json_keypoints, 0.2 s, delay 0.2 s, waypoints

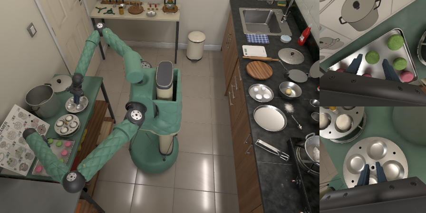R 634 -11 824, 20 46 -87, 92 -40 0, 19. L 730 431 828, 0 0 -100, -71 -71 0, 58. Base. Camera -198 1069 2274, 7 -60 -80, -100 -9 -2
{"right": {"points": [610.8, -65.8, 927.7, 616.5, -2.9, 823.8, 652.2, -18.4, 823.7]}, "left": {"points": [730.2, 431.4, 947.8, 702.5, 403.4, 827.8, 758.0, 458.9, 827.8]}, "base": [0.0, 0.0, 0.000]}

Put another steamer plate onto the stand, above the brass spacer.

{"right": {"points": [610.9, -66.3, 962.8, 625.8, -7.0, 859.1, 644.5, -15.3, 859.0]}, "left": {"points": [729.7, 430.8, 947.5, 702.1, 403.2, 827.4, 757.6, 458.7, 827.6]}}
